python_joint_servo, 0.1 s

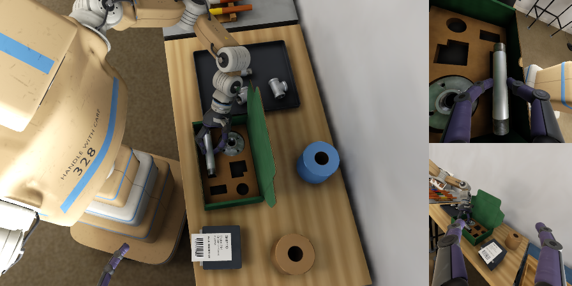R joints -31 47 53 141 -47 29 145, 306 -265 348, 56 82 -7, 80 -52 29, 126, tips 0 -74 146, 0 74 147. L joints 46 43 -57 97 -66 2 160, 344 135 51, -5 -67 -74, -84 -37 39, 19, tips 0 17 145, 0 -18 146. Torso joints 527. Base. Camera 446 -231 1181, -8 33 -94, 97 26 1
right.servo_j([-0.550, 0.815, 0.929, 2.458, -0.827, 0.507, 2.532])
right.gripper.move(0.126)
right.move_thumb(0.000, -0.074, 0.146)
right.move_index(0.000, 0.074, 0.147)
left.servo_j([0.795, 0.746, -1.000, 1.698, -1.154, 0.041, 2.794])
left.gripper.move(0.019)
left.move_thumb(0.000, 0.017, 0.145)
left.move_index(0.000, -0.018, 0.146)
torso.move(0.527)
base.move(0.000, 0.000, 0.000)

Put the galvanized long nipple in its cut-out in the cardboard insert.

left.servo_j([0.765, 0.747, -1.000, 1.685, -1.122, 0.033, 2.775])
left.gripper.move(0.004)
left.move_thumb(0.000, -0.010, 0.130)
left.move_index(0.000, 0.021, 0.122)
